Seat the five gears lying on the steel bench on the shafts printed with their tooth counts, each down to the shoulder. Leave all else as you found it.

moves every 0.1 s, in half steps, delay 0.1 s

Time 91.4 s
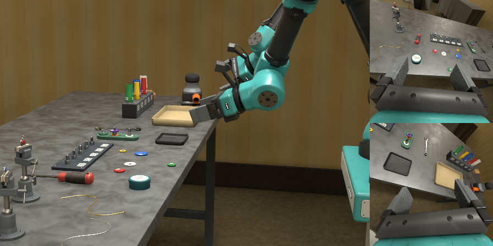C512 R533577787419549532494439579094 L509577653410534528527493596094

hold
L491504507500498498500
L480510520498496496500
L462520534497492492500
L449528545497490486500
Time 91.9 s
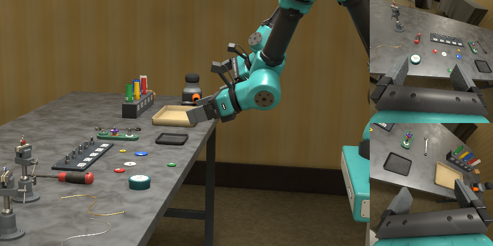C512 R533577787419549532494439579094 L505579657411537525524494597094

L438534556498488484500
L429538565498486482500
L427540569498488482500
L427538569498490482500
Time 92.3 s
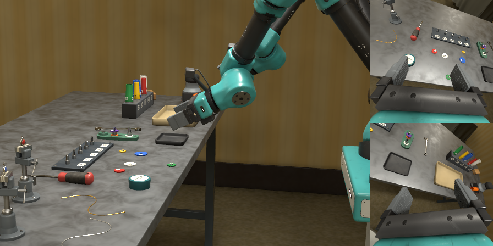C512 R533578787419549532494439579094 L490587670414549515514493599094

L425540569496492480500
L425538567496496480500
L425540567498498482500
L423540569498500482500
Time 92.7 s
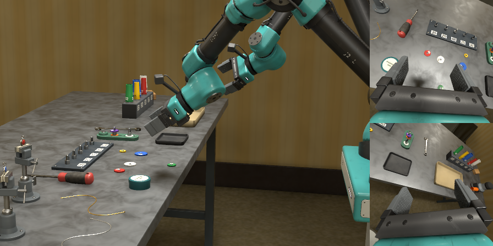C512 R533578787419549532494439579094 L471597688423563510508494600094

L425540567496504481500
L427538565496508481500
L427538565496510481500
L427538563496510483500
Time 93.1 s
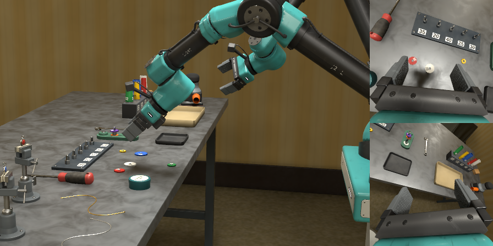C512 R533577787419549532494439579094 L457605701432573510511496599094

L427540563494512483500
L429540565494516483500
L434540562494516483500
L445534551493512487500
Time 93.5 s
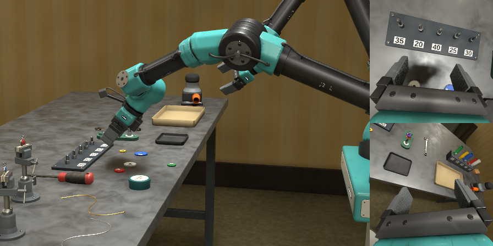C512 R533578787419549532494439579094 L441613715444582513520499598094

L458524538495510491500
L474516524499508494500
L487508511
L496504504
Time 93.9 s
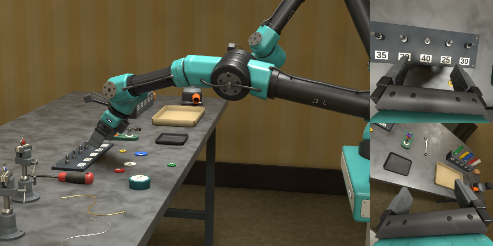C512 R533578787419549532494439579094 L435617721449585514526499597094

L500502500498500500500
hold
L500500500
hold
hold
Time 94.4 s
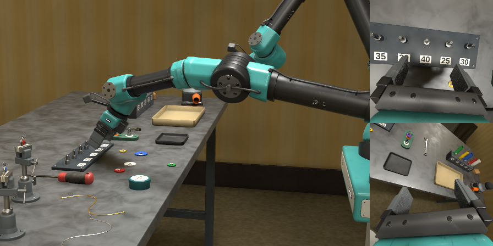C512 R533578787419549532494439579094 L435617721449585513526500597094

L511498513501502506460
L525498527505502513460
L538498542506502519460
L547498551506504523460
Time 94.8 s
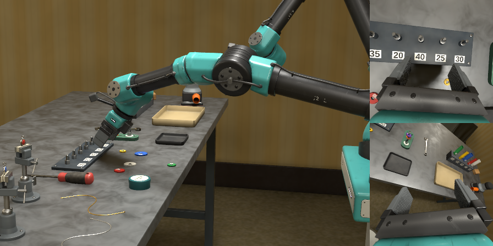C512 R533578787419549532494439579094 L441617728440578517527500596070

L549500555506504523463
L542506546506504519500
L527510531505502513500
L513508513503502508500
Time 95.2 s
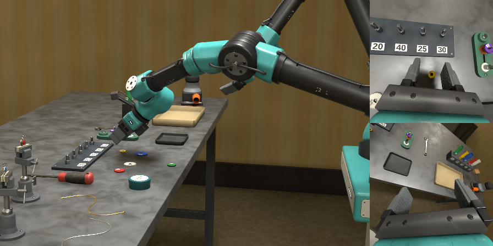C512 R533578787419549532494439579094 L448618736432570521530500596038

L506508503
L502504500
hold
hold
L500512500
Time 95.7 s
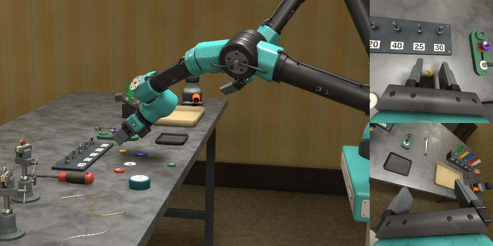C512 R533578787419549532494439579094 L449619737431569522530500595037

L502526500
L502530500
L502528500
L500522500
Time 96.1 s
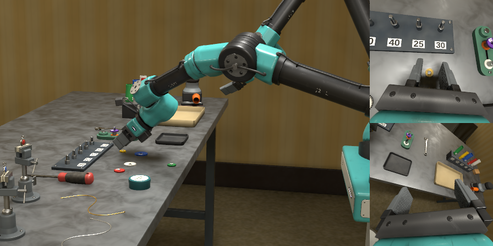C512 R533578787419549532494439579094 L449624737431569522530500595037

L500514500
hold
hold
L500504500500500500493
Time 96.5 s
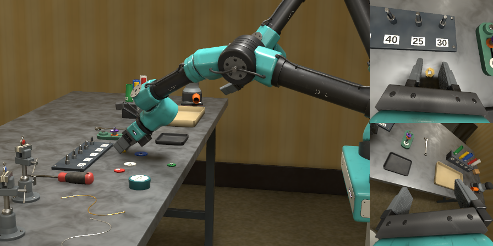C512 R533577787419549532494439579094 L449625737431568522530500595037

L500502500
L500502500500500500493
L498502500500498500493
hold
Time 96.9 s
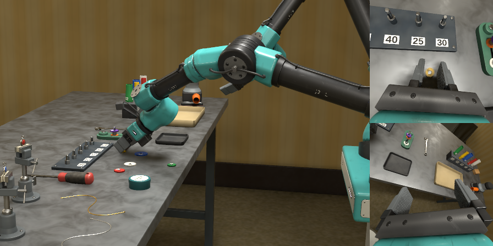C512 R533578787419549532494439579094 L449625737430568522529500596024

L500502502500500500493
hold
L500502500
L500502500500500500493
hold
L500502500500500500504
L500500500
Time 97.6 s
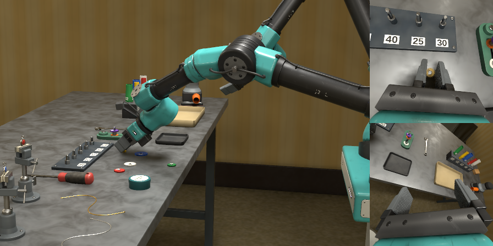C512 R533578787419549532494439579094 L449625737430568522530500596021

L500492500
L498482500
L492462495
L485448486500498500500
L461448466500496500500
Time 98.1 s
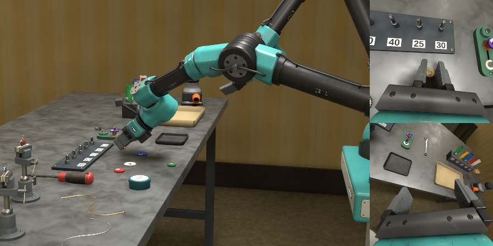C512 R533578787419549532494439579094 L448620736430568521529500596021

L437460446500496500500
L422478432500496500500
L420492432500496500500
L417500429500496500500
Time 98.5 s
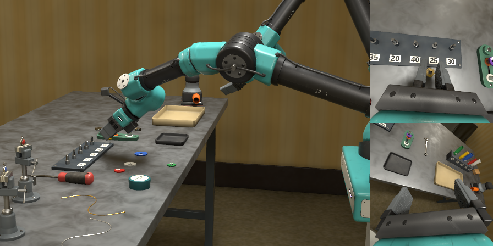C512 R533578787419549532494439579094 L434613724430569519526500596021

L420500432502496502500
L433504443
L446506454500498502500
L467508471
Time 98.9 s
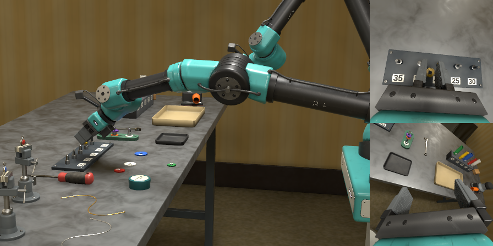C512 R533578787419549532494439579094 L418613710430569518524500597021

L483506484
L493504493500498500500
hold
hold
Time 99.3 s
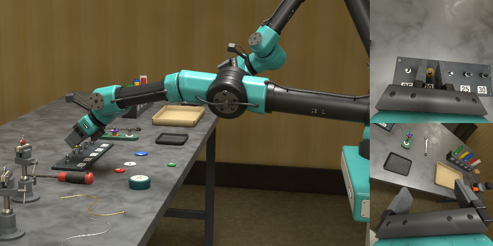C512 R533578787419549532494439579094 L415614707429569517523500597021

L500500500
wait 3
L498504502500502500500
L498508504
L498508502500502500500
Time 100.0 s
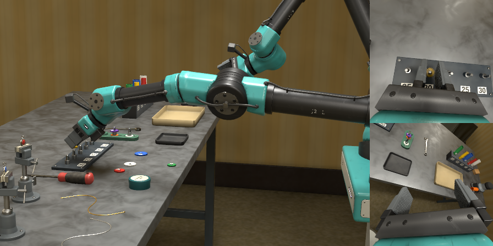C512 R533578787419549532494439579094 L415615707430569517524500597021

L498504500
L500506500
L500508502
L500510500
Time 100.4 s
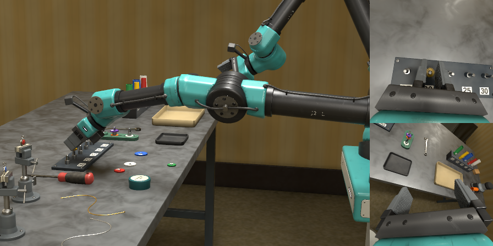C512 R533578787419549532494439579094 L415616708429569518524500597021

L500512500
L500514500
hold
hold
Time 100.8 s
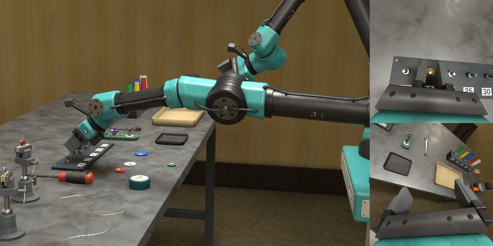C512 R533577787419549532494439579094 L415618708429569517524500597021

hold
L500504500
L500508500
L500510500
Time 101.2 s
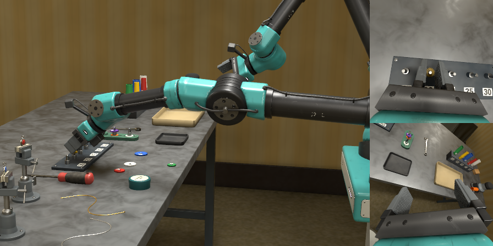C512 R533578787419549532494439579094 L415619708430569518524500597021

L500508500
L500506500
L500504500
hold
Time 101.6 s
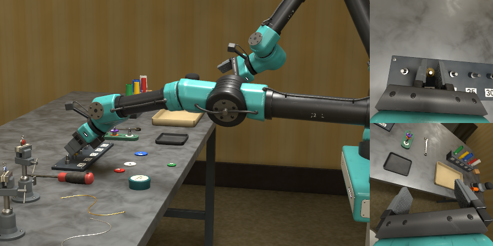C512 R533578787419549532494439579094 L415620708429569518524500597021

hold
L500502500500500500532
hold
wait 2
L500498500
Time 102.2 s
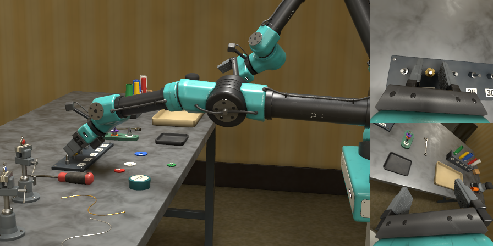C512 R533578787419549532494439579094 L415620708429569518524500597045

hold
hold
hold
L500484500
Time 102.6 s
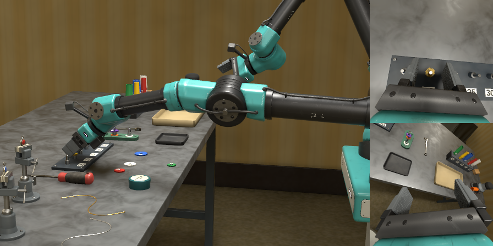C512 R533578787419549532494439579094 L415620708429569518524500597053

L502468500
L522466496
L547474493500502498500
L567480489
